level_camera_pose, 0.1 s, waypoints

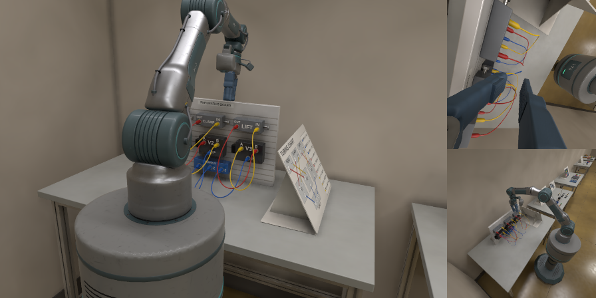R 23 212 1294, -10 96 -26, -28 -28 -92, 28. Base. Camera 593, 1 31 95, 100 -3 0
R506553573490596474472472408028 B500500500

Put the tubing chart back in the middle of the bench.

R515553570496595468493468406031
